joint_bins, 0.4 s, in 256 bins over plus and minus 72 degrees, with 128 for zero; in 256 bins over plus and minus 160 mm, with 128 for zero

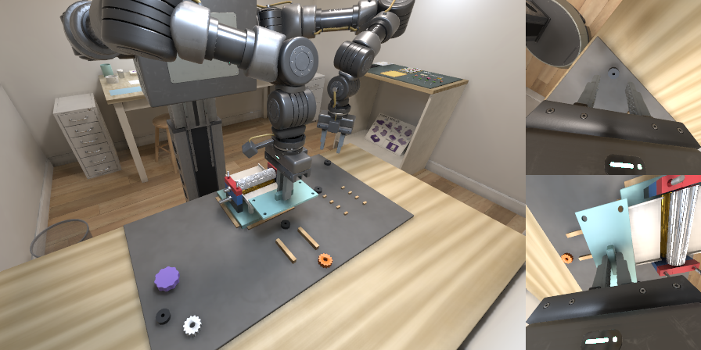R joints 100 -8 -111 77 -71 14 85, 527 31 121, 1 0 -100, -100 -2 -1, 11. L joints 104 53 -125 134 -67 -9 112, 368 338 79, -1 0 -100, 82 58 0, 46. Torso joints 770. Base. Camera 880 -238 497, -69 41 -59, 50 87 1

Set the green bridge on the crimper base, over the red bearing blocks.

136 130 135 162 129 125 157 1 128 128 128 128 128 128 128 107 128 128 128 128
